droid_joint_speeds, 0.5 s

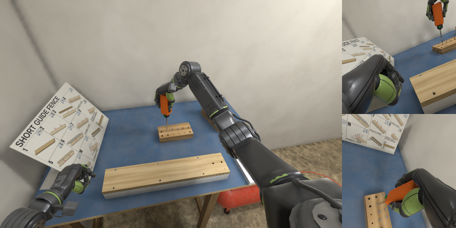R joints 59 28 -20 62 52 -81 -29, 651 -289 1006, 2 -1 -100, 83 56 1, 35, tips 16 21 124, 22 72 125, 4 71 125, -12 71 122, -28 68 109. L joints 14 30 -30 110 31 -38 23, 507 73 908, 30 -47 -83, -85 26 -46, 0, tips 21 -44 80, 17 -48 124, 6 -44 75, -10 -40 66, -22 -38 59. Torso joints 467. Base. Camera 101 -40 1448, 69 -35 -63, -45 -89 0

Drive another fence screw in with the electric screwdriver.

[-0.04, -0.01, 0.00, -0.04, 0.00, 0.06, -0.03, 0.79, -0.002, 0.000, 0.002, 0.000, 0.000, 0.000, 0.000, 0.000, 0.000, 0.000, 0.000, 0.000, 0.000, 0.000, 0.000, 0.01, 0.00, 0.00, -0.01, 0.00, 0.00, 0.00, 1.00, 0.000, 0.000, 0.000, 0.000, 0.000, 0.000, 0.000, 0.000, 0.000, 0.000, 0.000, 0.000, 0.000, 0.000, 0.000, 0.000, 0.000, 0.000, 0.000]
